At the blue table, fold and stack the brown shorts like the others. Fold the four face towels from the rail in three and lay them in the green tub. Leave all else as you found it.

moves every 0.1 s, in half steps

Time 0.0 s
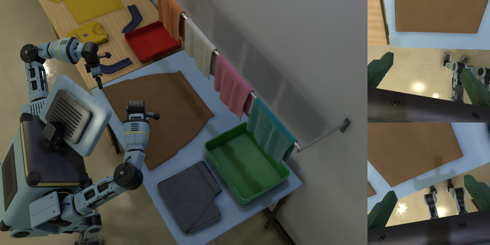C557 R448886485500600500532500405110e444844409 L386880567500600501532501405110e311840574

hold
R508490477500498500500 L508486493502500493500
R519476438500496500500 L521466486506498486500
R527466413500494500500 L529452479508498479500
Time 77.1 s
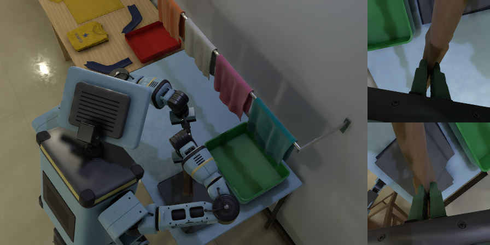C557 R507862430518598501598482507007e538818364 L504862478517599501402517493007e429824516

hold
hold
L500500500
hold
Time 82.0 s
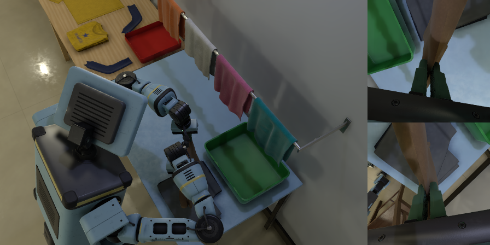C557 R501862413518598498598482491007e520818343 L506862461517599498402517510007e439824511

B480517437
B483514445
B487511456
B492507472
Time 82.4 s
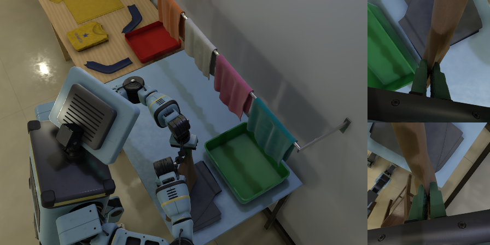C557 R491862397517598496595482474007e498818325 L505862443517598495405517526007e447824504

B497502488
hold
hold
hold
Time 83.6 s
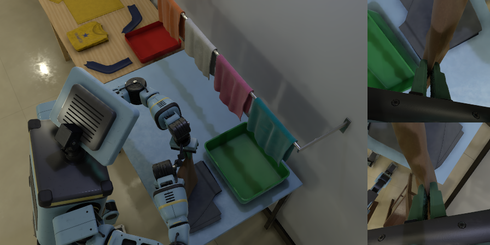C557 R491862395517598495594482472007e496818323 L505862441517598495406517528007e449824503

hold
hold
hold
hold
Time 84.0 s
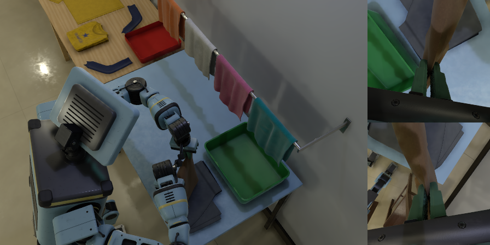C557 R491862395517598495594482472007e496818323 L505862441517598495406517528007e449824503

hold
hold
hold
hold
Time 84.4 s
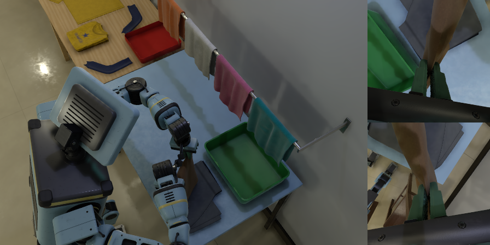C557 R491862395517598495594482472007e496818323 L505862441517598495406517528007e449824503

hold
hold
hold
hold
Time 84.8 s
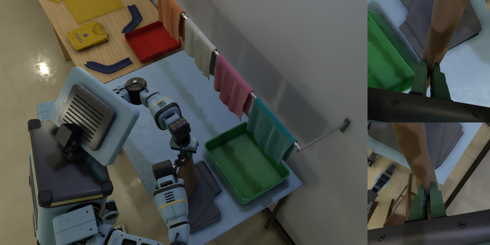C557 R491862395517598495594482472007e496818323 L505862441517598495406517528007e449824503

hold
hold
hold
hold
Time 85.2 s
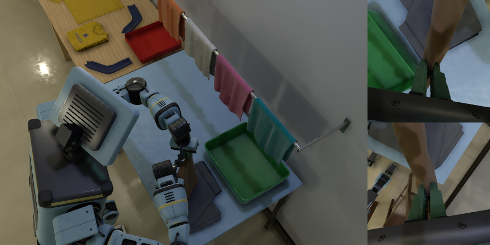C557 R491862395517598495594482472007e496818323 L505862441517598495406517528007e449824503

hold
hold
hold
hold
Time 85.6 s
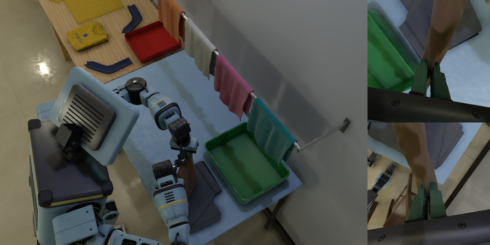C557 R491862395517598495594482472007e496818323 L505862441517598495406517528007e449824503

hold
hold
hold
hold
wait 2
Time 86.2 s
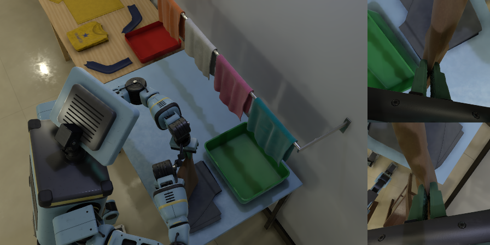C557 R491862395517598495594482472007e496818323 L505862441517598495406517528007e449824503

R524500505500492500500 L510498512500490500500
R551502512500482500500 L517498524500480500500
R561502516500478500500 L520500527499478498500
R561502518499476498500 L522500525499476498500
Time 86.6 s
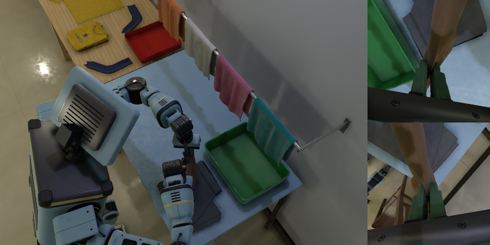C557 R501862398517598497597483485007e496819323 L509862446518598497403518515007e448824504

R561500518499476498500 L519500524502476499500
R561500518499476498500 L519500522502476499500
R562500519501474498500 L521500521499476498500
R561500522500474500500 L521500521499476498500
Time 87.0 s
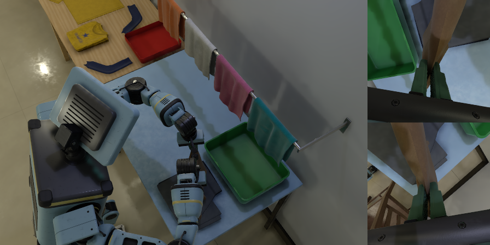C557 R513863402518598500598482501007e497820325 L512862450518598500402518499007e448823503

R561500522499476498500e504494522 L519500522500476500500
R561500524501476498500 L520500519502476499500
R561498524501474498500 L520500517502476499500
R561502524499474498500 L520502517500476500500
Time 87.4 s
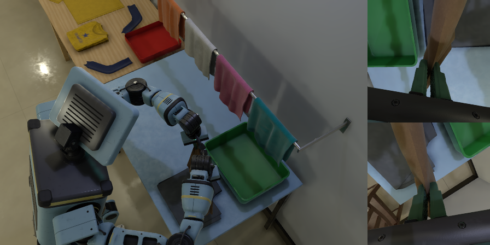C557 R528863407518598504596482522007e498820331 L517863455518598504404518478007e449823502

R562500526499476498500 L520500517499476498500
R558500527499476498500 L519500515501476498500
R553500524501480498500 L520500513502480499500
R545502520501484498500 L520502513502484499500
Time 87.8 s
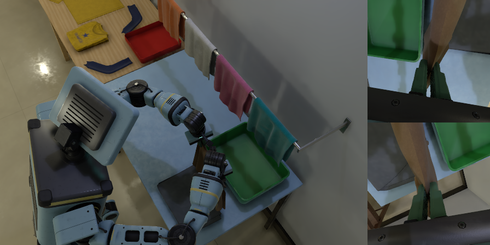C557 R540863413517598507591481536007e499820339 L522863458518598507409519463007e450823499

R541504519501486498500 L518504513501486498500
R540504522501486498500 L518504511501486498500
R540502524501486496500 L518504511501486498500
R539502520499486496500 L518504511501488498500
